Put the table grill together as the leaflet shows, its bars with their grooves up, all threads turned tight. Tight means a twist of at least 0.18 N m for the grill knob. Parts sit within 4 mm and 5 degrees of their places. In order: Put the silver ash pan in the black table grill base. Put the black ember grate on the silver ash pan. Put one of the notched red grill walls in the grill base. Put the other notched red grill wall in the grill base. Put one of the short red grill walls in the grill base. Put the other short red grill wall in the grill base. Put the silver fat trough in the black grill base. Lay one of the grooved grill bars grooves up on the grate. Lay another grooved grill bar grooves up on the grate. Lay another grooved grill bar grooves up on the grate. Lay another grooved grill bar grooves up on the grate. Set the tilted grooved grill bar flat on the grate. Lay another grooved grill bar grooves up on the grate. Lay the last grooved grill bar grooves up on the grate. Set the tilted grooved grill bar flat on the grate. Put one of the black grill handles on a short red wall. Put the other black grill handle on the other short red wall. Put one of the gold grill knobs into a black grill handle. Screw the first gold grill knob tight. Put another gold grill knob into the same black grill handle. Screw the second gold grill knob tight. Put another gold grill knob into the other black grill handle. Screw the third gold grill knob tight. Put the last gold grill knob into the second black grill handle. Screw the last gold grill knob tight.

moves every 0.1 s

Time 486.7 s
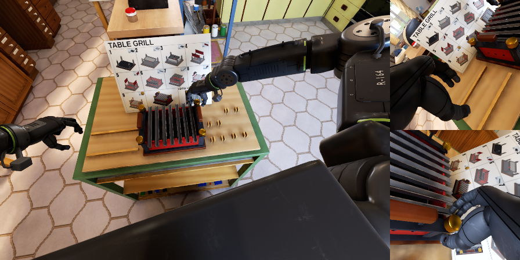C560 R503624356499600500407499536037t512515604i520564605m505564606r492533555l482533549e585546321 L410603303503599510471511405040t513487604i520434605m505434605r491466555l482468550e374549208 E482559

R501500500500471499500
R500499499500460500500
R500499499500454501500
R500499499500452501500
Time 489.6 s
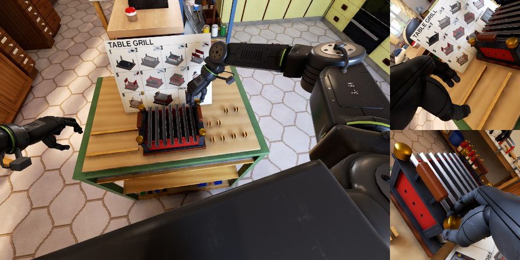C560 R503624356499600500412499453018t512522604i520552605m505553606r492533550l483533545e577559324 L410602303503599510471511405040t513487604i520434605m505434605r491466555l482468550e374549208 E482559

R501499499500505500500r499501498l500501498
R501499499500511500500
R501499499500515500500e510494496
R501500499500517500500t504524491i498489496m499487494r500501499l500501499
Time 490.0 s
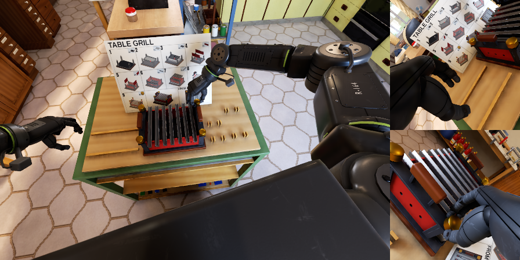C560 R503624356499600500406499465018t510522604i520552605m506553606r491534548l482534543e579558323 L410603303503599510471511405040t513487604i520434605m505434605r491466555l482468550e374549208 E482559

R501499499500518500500t506527489i498487495m499485493
R501499499500518500500t507529488i497486495m499484492r500501499
R500499500500518500500m499483492r500501499
R501499500500518500500t505526490i497489496m498484493
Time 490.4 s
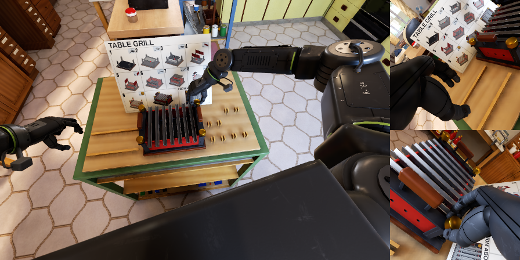C560 R502624356500600500401500486016t511523604i520550605m507554606r492535547l482535542e583557322 L410603303503599510471511405040t513487604i520434605m505434605r491466555l482468550e374549208 E482559

R501499501500518500500m498484492r500501500
R501499501500518501500t507529488i498488495m498482491e506488498
R501499502501518501500t509530487
R501499502501518500500m498481491
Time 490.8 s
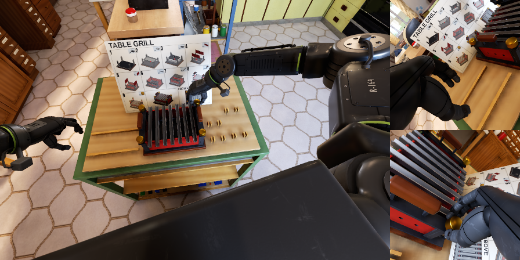C560 R502625355499600500400499507015t509524604i520549604m507555606r492536547l482535542e585553322 L410603303503599510471511405040t513487604i520434605m505434605r491466555l482468550e374549209 E482559

R501499502500518499500
R501499502500519499500
R501500502500519500500t511530487m495479490
R502499502500518500500
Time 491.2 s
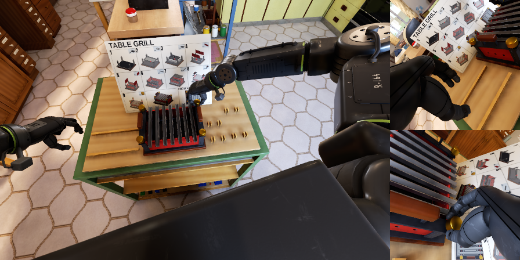C560 R502625355500600500404500529015t508524604i520548604m504555606r492536547l482535542e585549322 L410603303503599510471511405040t513487604i520434605m505434605r491466555l482468550e374549209 E482559

R502499502500513500500t514530486i498491496m496479489
R502499502500508500500m504483491
R501499501i497488495
Rt511529487m499481490
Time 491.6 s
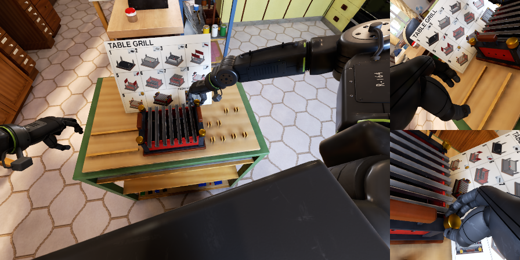C560 R502624356499600499407499538015t511525604i523551605m506554606r492536547l482535542e585547321 L410603303503599510471511405040t513487604i520434605m505434605r491466555l482468550e374549208 E482559

hold
Rt510524490i495487495m498483492
Rt504511497i497495498m498492497
Rt499500500i500501500m499500500
Rt500499500m500501500
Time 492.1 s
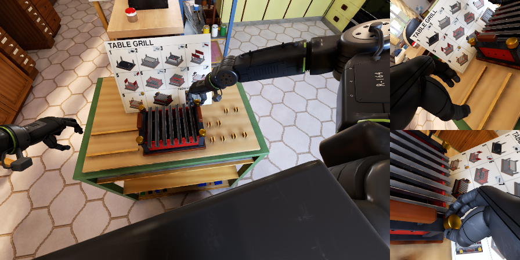C560 R503624356499600500407499538017t510524604i523552605m506555606r492536547l482535542e586547321 L410603303503599510471511405040t513487604i520434605m505434605r491466555l482468550e374549208 E482559

Rt501499500i500502500m500502500
Rt501498500i500502500m500502500
Rt501496500i500505500m500504500
Rt502491500i500511500m500509499r500498502l500499501
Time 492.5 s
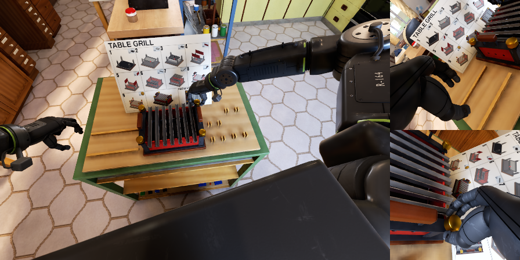C560 R502624356499600500407500538025t511520604i523556605m506559606r492536547l482535542e586547321 L410603303503599510471511405040t513487604i520434605m505434605r491466555l482468550e374549208 E482559

Rt502493500i498509500r500498506l500498504
Ri497506500m499504499r500499504l500499503
R501500499500499500500t501499500r500500503l500499505
R501500499501488500500m499499500r500500502e500508500
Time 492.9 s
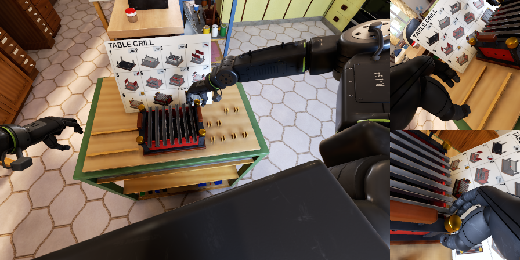C560 R503625356500600499407500537037t512514604i521564605m505565605r492534552l482533547e585547321 L410603303503599510471511405040t513487604i520434605m505434605r491466555l482468550e374549208 E482559

R501500499501474500500m500499500l500499503
R501499500500462500500r500500502
R500499499500455501500r500500502l501500501
R500499499500452501500l501500501
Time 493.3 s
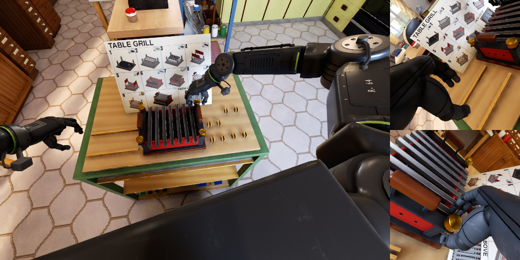C560 R503625356500600500400500493037t513515604i520564605m505564605r492534554l482533549e584554322 L410603303503599510471511405040t513487604i520434605m505434605r491466555l482468550e374549208 E482559

R499499499500452501500
R500498499500462501500r500500501
R500499499500478501500
hold
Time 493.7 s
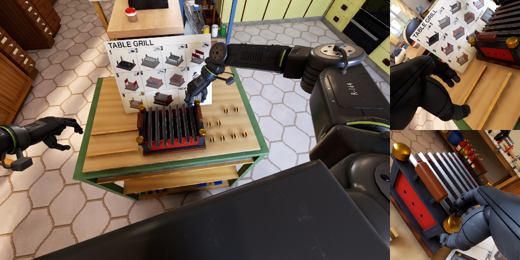C560 R503624356499600499411499454037t513515604i520564605m505564605r492534555l482533550e577559324 L410603303503599510471511405040t513487604i520434605m505434605r491466555l482468550e374549208 E482559

hold
R501499499
Rm500499500
Rt500504500i499496500m500495500
hold
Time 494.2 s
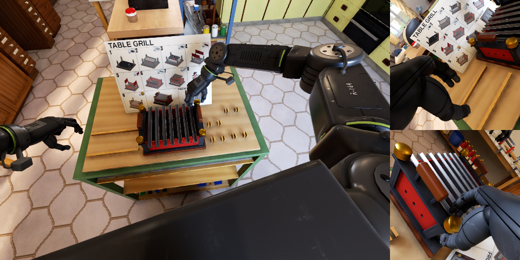C560 R503624356499600500412499453035t513515604i520563605m505563605r492534555l482533550e577559324 L410603303503599510471511405040t513487604i520434605m505434605r491466555l482468550e374549208 E482559

Rt500504500i500496500m500495500
Rt500503500i500496500m500495500
Rt500503500i500496500m500495500
Rt500503500i500496500m500495500
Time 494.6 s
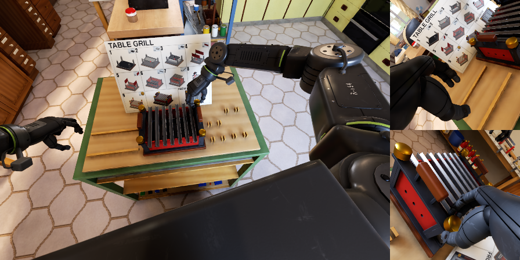C560 R503624356499600500412499453025t513520604i520558605m505556605r492534555l482533550e577559324 L410603303503599510471511405040t513487604i520434605m505434605r491466555l482468550e374549208 E482559

Rt500503501i500496501m500495500
Rt500503500i500496500m500500499
Rt500499500i500495500m500500499
Ri500495500
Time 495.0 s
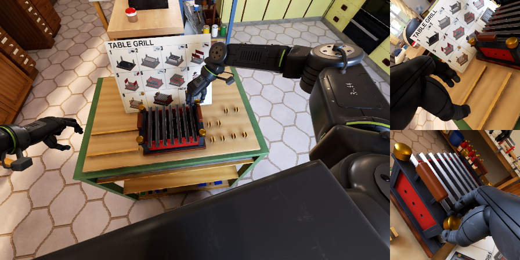C560 R503624356499600500412499453022t513521605i520554606m506556605r492534555l482533550e577559324 L410603303503599510471511405040t513487604i520434605m505434605r491466555l482468550e374549208 E482559

Rt501514497i499493498m499491498r500500499l500500499
Rt502523493i498489496m499487496r500500497l500500498
Rt502521494m499489496
Rt502523492i498489496m500489495l501500498
